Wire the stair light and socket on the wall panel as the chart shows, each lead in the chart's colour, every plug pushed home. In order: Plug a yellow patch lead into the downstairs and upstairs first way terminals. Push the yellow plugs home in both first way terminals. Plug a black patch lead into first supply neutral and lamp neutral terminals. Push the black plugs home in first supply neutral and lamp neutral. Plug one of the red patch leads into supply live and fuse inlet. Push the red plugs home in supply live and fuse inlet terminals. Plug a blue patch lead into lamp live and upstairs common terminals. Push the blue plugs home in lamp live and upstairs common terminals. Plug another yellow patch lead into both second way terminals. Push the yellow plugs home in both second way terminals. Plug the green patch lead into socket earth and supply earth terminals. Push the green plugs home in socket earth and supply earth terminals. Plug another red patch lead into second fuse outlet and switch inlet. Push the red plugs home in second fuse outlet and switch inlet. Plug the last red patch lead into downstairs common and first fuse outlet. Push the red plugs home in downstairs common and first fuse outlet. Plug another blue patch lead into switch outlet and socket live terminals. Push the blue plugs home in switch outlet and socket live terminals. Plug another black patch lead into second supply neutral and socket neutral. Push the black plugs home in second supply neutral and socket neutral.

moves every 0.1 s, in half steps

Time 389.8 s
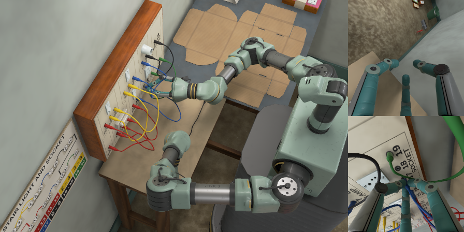C560 R474863486403516518494556418005t500492646i510506646m491505646e577859528 L482901388471569434472428437036t500526647i523487647m478487647e489825366

R493498502
R488498504
R484500507
R481500510
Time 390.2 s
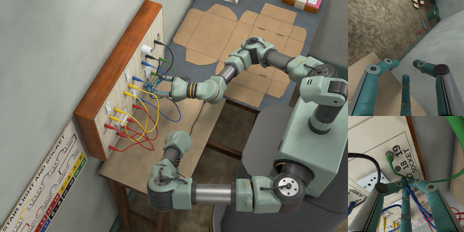C560 R473863486403516518494556417004t500493645i510507646m491505646e577858528 L483901387471569434472428437036t500526647i523487647m478487647e489825366

R479500511
hold
hold
Rt500517489i474486478m528491479
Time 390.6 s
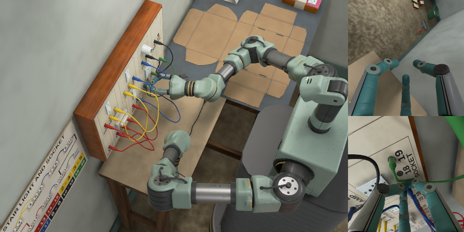C560 R471863489403516519494556418000t500499641i506503644m491497643e577857528 L482901388471569434472428437036t500526647i523487647m478487647e489826366

hold
R495498490t500490505i503503502m503506503
Rt500488505i505504502m498509503
Rt500484504i507505501m494511502
